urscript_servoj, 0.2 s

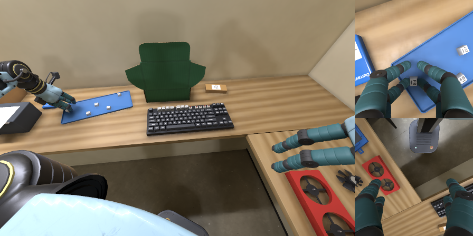R joints 117 51 -72 127 129 -108 -5, 284 -150 1255, 0 0 -100, 0 100 0, 112, tips 19 -66 131, 19 66 131, -19 66 131, -19 -66 131. L joints 96 112 -98 86 -87 70 -106, 320 677 1030, 30 6 -95, 20 -98 0, 9, tips 19 13 131, 19 -12 131, -19 -15 131, -19 14 132. Torso joints 779. Base. Camera 122 34 1475, 58 27 -77, 42 -91 0
servoj([2.0485, 0.8919, -1.2625, 2.2194, 2.2536, -1.8889, -0.0806]) # right
rq_move(0) # right
set_thumb([0.019, -0.066, 0.131]) # right
set_index([0.019, 0.066, 0.131]) # right
set_middle([-0.019, 0.066, 0.131]) # right
set_ring([-0.019, -0.066, 0.131]) # right
servoj([1.6736, 1.9599, -1.7076, 1.4923, -1.5215, 1.2192, -1.8475]) # left
rq_move(234) # left
set_thumb([0.019, 0.013, 0.131]) # left
set_index([0.019, -0.012, 0.131]) # left
set_middle([-0.019, -0.015, 0.131]) # left
set_ring([-0.019, 0.014, 0.132]) # left
set_torso([0.779])
set_base([0.000, 0.000, 0.0000])

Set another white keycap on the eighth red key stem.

servoj([2.0498, 0.8920, -1.2614, 2.2181, 2.2552, -1.8903, -0.0808]) # right
servoj([1.6876, 1.9652, -1.6343, 1.5300, -1.5521, 1.3106, -1.7818]) # left
rq_move(233) # left
set_index([0.019, -0.013, 0.132]) # left
set_middle([-0.019, -0.013, 0.131]) # left
set_ring([-0.019, 0.013, 0.132]) # left
